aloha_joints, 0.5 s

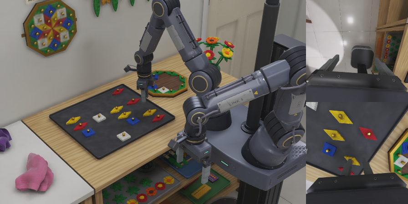R joints 64 20 -17 115 4 27 -32, 127 -542 82, -1 1 -100, -77 -63 0, 31. L joints -16 20 3 102 -22 66 29, 423 140 280, 0 0 -100, 0 -100 0, 110. Torso joints 531. Base. Camera 1109 868 1189, -49 -67 -55, -81 59 0
[-0.280, 0.355, 0.047, 1.783, -0.383, 1.150, 0.509, 1.00, 1.114, 0.348, -0.302, 2.007, 0.068, 0.470, -0.552, 0.28, 0.531, 0.000, 0.000, 0.000]

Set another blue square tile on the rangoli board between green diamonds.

[-0.280, 0.354, 0.047, 1.784, -0.382, 1.150, 0.509, 1.00, 0.774, 0.480, -0.338, 1.998, -0.071, 0.440, -0.265, 0.28, 0.531, 0.000, 0.000, 0.000]
